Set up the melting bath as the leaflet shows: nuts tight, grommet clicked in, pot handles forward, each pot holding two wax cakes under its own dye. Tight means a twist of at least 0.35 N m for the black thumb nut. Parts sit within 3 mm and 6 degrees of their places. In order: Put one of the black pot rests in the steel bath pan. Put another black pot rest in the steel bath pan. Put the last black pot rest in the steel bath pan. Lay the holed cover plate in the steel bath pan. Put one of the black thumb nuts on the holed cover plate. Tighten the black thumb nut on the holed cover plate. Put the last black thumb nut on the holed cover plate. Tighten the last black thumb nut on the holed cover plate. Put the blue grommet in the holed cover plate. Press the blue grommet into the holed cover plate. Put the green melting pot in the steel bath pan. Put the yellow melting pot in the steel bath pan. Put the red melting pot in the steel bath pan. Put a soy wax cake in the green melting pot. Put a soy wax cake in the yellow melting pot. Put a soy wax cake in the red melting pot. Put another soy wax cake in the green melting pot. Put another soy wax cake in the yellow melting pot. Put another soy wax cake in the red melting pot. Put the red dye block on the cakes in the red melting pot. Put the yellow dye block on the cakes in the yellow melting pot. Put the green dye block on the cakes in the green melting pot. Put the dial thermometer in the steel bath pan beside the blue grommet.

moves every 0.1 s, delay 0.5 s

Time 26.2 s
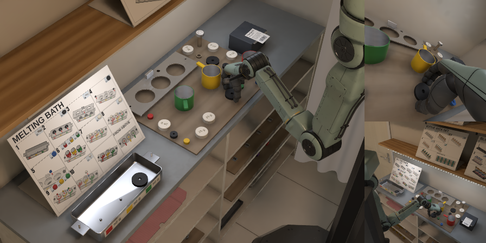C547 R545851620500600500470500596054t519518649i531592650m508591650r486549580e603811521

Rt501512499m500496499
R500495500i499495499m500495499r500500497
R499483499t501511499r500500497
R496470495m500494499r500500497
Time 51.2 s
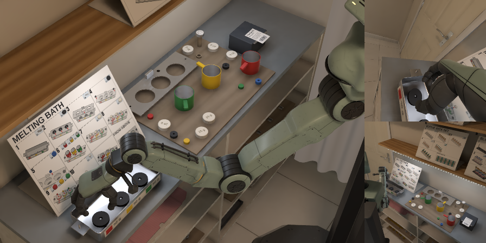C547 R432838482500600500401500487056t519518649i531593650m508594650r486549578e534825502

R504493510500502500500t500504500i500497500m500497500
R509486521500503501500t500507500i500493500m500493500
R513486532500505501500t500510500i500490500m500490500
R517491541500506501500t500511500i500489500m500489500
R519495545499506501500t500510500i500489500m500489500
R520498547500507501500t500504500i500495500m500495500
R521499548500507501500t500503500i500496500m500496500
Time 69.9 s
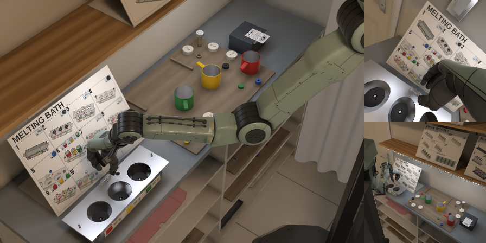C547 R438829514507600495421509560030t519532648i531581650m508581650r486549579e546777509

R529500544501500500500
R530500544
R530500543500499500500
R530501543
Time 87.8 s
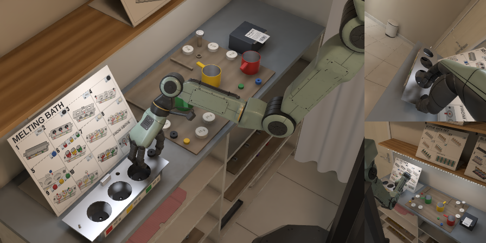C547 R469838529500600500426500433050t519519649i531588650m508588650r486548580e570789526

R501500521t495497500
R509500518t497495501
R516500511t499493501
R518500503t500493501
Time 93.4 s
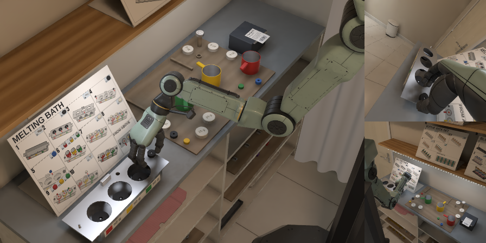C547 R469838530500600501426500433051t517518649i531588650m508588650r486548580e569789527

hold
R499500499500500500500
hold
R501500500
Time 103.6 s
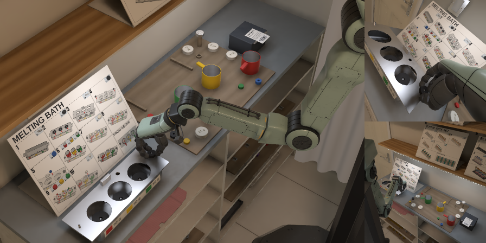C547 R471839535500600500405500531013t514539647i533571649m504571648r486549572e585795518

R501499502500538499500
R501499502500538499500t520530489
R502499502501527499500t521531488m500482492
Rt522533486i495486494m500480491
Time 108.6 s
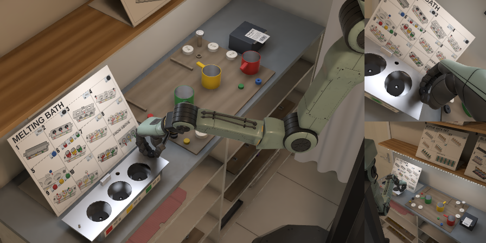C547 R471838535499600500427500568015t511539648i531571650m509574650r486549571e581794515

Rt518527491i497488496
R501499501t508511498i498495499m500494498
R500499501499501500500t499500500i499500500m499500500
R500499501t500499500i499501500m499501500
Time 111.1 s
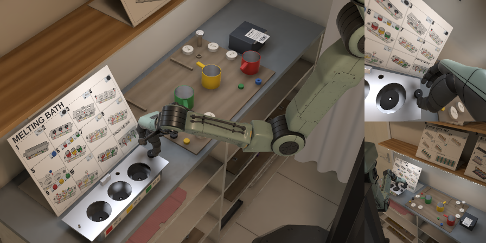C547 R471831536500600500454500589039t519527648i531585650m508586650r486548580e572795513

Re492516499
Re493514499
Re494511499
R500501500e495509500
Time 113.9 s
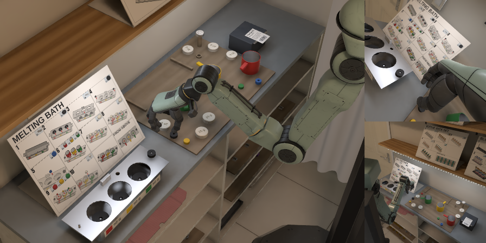C547 R484831557500600500403500526038t519528648i531584650m508585650r486548580e581818524

R504504508499491500500
R503502504
R501500501500499500500
hold
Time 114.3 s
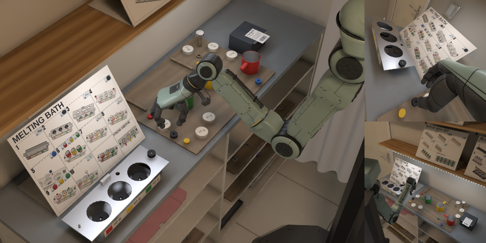C547 R487832564499600501400499499038t519528648i531584650m508585650r486548580e581818529

hold
hold
hold
hold
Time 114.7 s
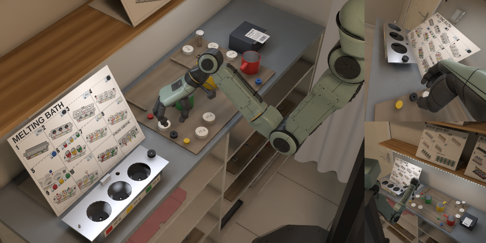C547 R489833568499600500401499488038t519528648i531584650m508585650r486548580e581817533

R501512500500500499500
R501525500
R501532500
R500533500
R500527500
R501518499
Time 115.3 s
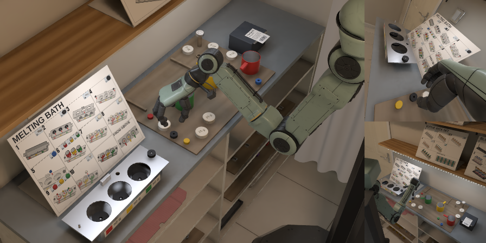C547 R489833567499600500401499487038t519528648i531584650m508585650r486548580e581817533

R500509500
hold
R500500500
hold
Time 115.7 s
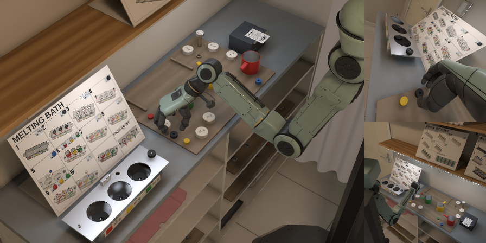C547 R489846568500600500401500487038t519528648i531584650m508585650r486548580e584818530

Rt500501500i500498500m500498500
Rt500504500i500495500m500495500
Rm500495500
Rt500504500i500495500m500495500
Rt500504500i500495500m500495500
Ri500495500m500495500
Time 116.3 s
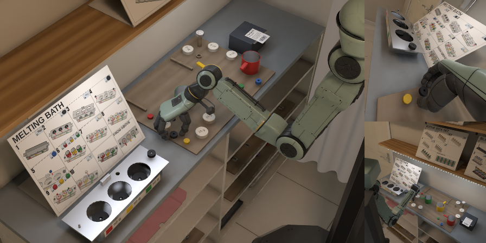C547 R489851568500600500401500487037t519528648i531584650m508585650r486548580e586819529

Rt500504500i500495500m500495500
Rt500504500i500495500m500495500
Rt499500500i500499500m500499500
Rt500505499i499498499m500498499r500500499
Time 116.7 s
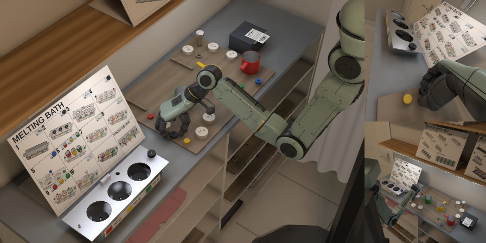C547 R489851568500600500401500487028t520532648i531579650m508579650r486548580e586819529

Rt501510497i499496498m500496497r500500497
Rt501514496i499494498m500494497r500500496
R500498500
R500487499i499494498r500500496
R498475498t501512497m499494498
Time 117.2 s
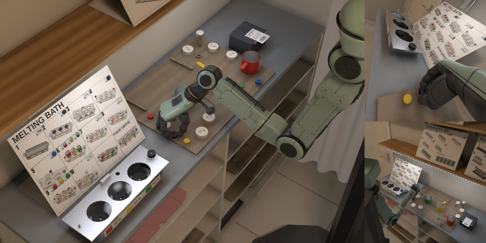C547 R489851568500600500401500487021t520534649i531574650m508574651r486548580e586819529

R494466492500498500500r500500497
R489464484500496500500r500501497
R483469474500494500500
R478476467500493500500r500501497
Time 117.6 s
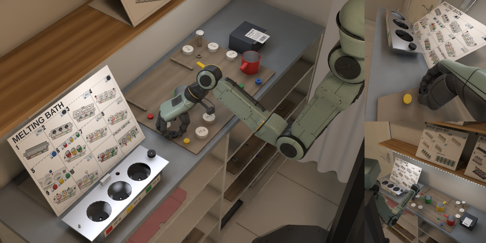C547 R489851568500600500401500487019t520535648i531574650m508574649r486548576e586819529

R475484463500492500500
R474490460499491500500r500501497
R472494459499490500500
R471497458499490500500
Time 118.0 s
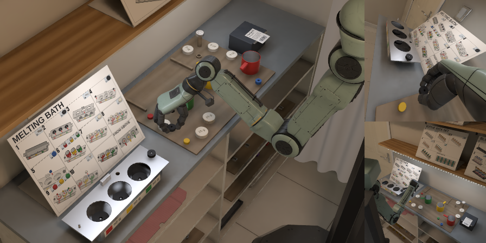C547 R487837564500600500401500485019t520535648i531573650m508574650r486549572e581817531

R471499457500491500500r500502499
R472500457500491501500
R472500456499490501500
R471500457499490501500
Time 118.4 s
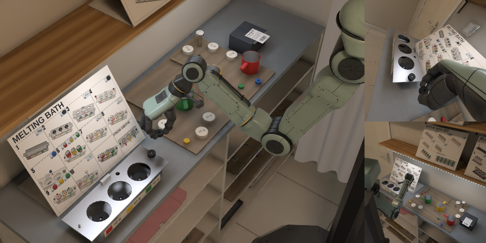C547 R476829548500600501404500473019t520535648i531573650m508574650r486550569e572814530

R471500457500491501500
R471500457500491501500
R471500457499490501500
R471499458499490501500
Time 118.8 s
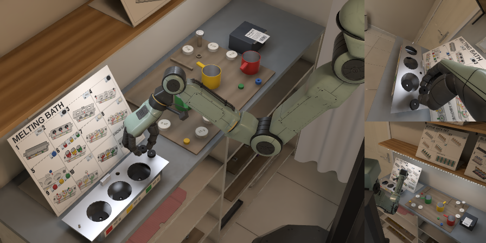C547 R463829530501600501409501459019t520535648i531574650m508574650r486552567e562811526

R471499458499491501500
R471500457499491501500
R471500457500491501500
R471500458500491501500
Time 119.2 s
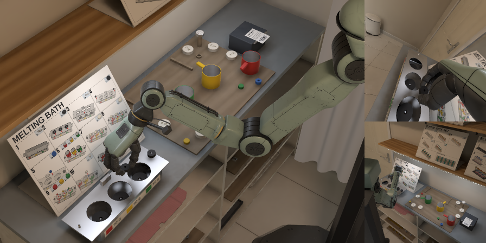C547 R450829511501600501416501446019t520535648i531574650m508574650r486552567e551805521

R474500461499491501500
R476499465499492502500
R479499471499493502500
R483500476499495501500
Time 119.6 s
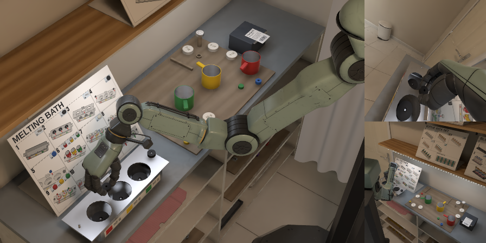C547 R437829492501600500425501434019t520535648i531574650m508574650r486552567e538795515

R489500485500497501500
R495500494
hold
hold
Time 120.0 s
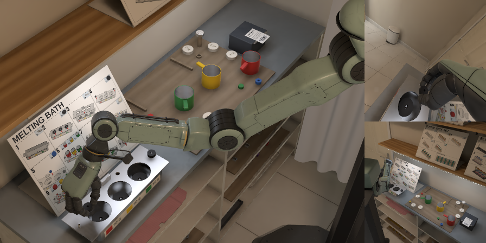C547 R425829475501600500434501425019t520535648i531574650m508574650r486552567e525781507

hold
hold
hold
hold
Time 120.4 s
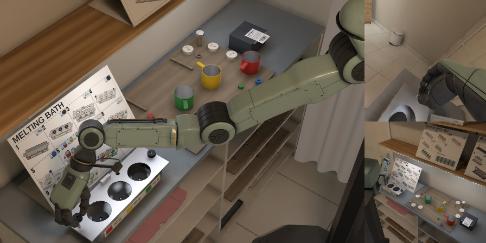C547 R420829467501600501439501421019t520535648i531574650m508574650r486552567e519771504

R500506501
R500512501
R500514500
R500511500
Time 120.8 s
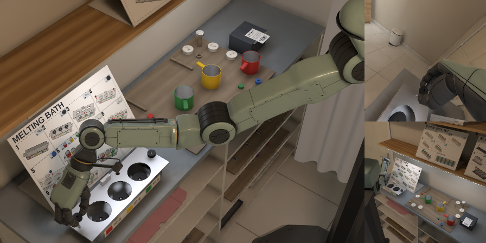C547 R419829468500600500439500421019t520535648i531574650m508574650r486552567e519772504

R500506500
hold
hold
R500503500
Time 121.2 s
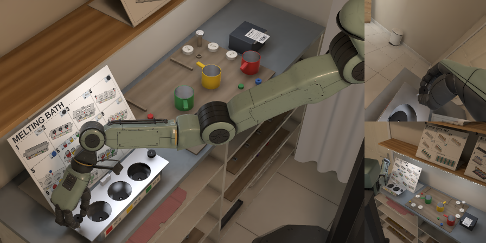C547 R420831468500600500439500421019t520535648i531574650m508574650r486552567e519771504

R500507500
R500505500
hold
hold
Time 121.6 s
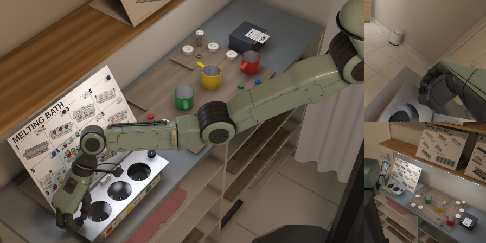C547 R419835468500600500439500421019t520535648i531574650m508574650r486552567e519771504

hold
R500503500t500512497m500494498
R500505500500501500500
R500504500500510500500
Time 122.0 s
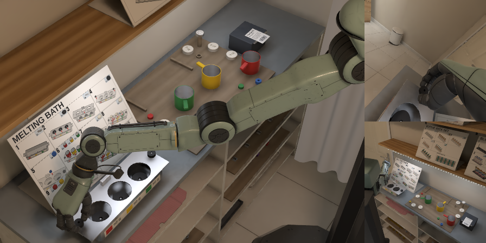C547 R419837468500600500439500421019t520535648i531574650m508574650r486552567e519771504

R500501500500520500500
R501500500500524501500
R500500500500524501500
R500500500500525500500
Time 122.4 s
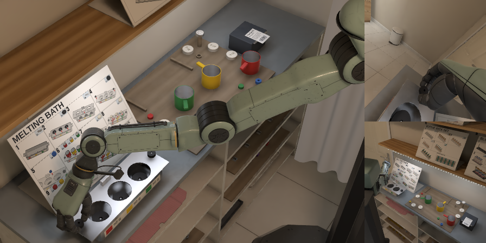C547 R419837468500600500438500421019t519535648i531574650m508574650r486552567e519771504

R500500500500528500500
R500500500500529500500
R500500500501530500500
R500500500501530500500
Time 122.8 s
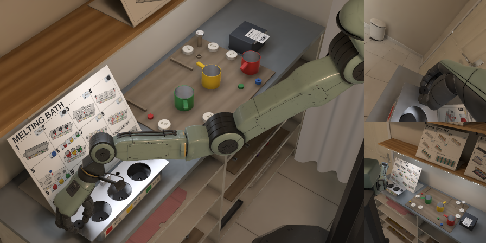C547 R419838468500600500418500442019t518536648i531573650m508574650r486552567e525780502

R500500500500530500500
R500500500500530500500
R500500500501529500500
R500500499501526500500
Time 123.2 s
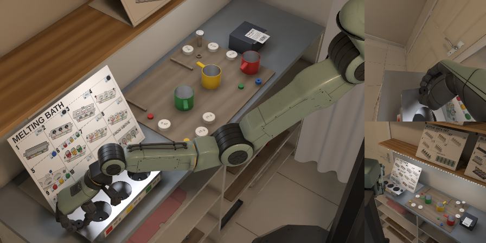C547 R419838468500600499402500481019t519536648i531573650m508574650r486552567e532787498

R500500500501523500500
R500500500500522500500
R500500500500523499500t503512497m500493497
R500500500501517499500
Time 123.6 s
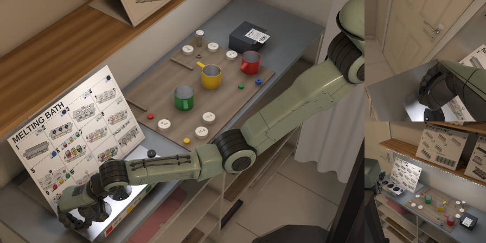C547 R419838468500600499404500526019t519535648i531573649m508574650r486552567e532786491

R500500500501508500500
hold
hold
R500498500t501509498i499496499m500495498
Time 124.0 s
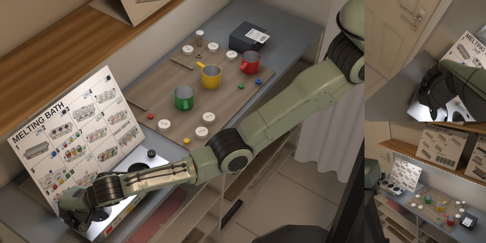C547 R419838467500600499419500559019t518535648i531573649m508574650r486552567e528778484

R500497500t500503500i500499500m500498500
Rt500499500i500501500m500501500
R500498500499498500500
R500499500499490500500t500499499m500501499
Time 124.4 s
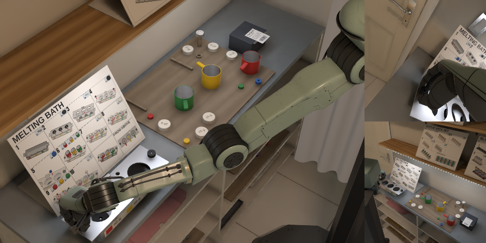C547 R419838468500600500427500568019t519535648i531573649m508574650r486552567e524770481

R500500500500481500500i500501500
R501500501500477500500t500497500i500503500m500503500
R501500501500476500500t500494500i500509500m500509500r500498503
R500501500500473500500t500491500i500511500m500511500r500497507
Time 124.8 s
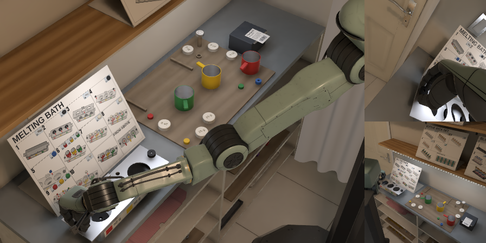C547 R419838468500600500426500568022t519534649i531574650m509575650r486552567e524770481

R500501500500470500500t500493500i500509500m500509500r500497509
R500500500499469500500t500497500r500498508
R500500501499470500500r500499506
R500500501499470500500i500501500
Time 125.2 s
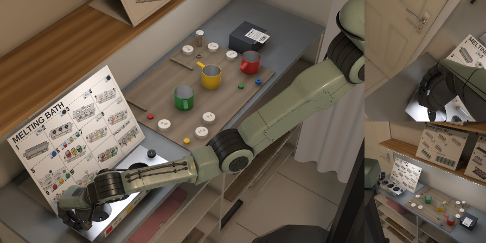C547 R419837468500600500410500544026t519532648i531577650m509577650r486552567e529779486

R500500501499470500500
R499500501499470500500
R500500500499470499500
R500500500499473499500
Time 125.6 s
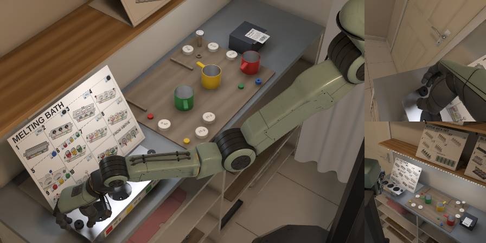C547 R419837467500600501400500500044t519525648i531587650m509587650r486548577e532786493

R500500501499485500500
hold
hold
hold
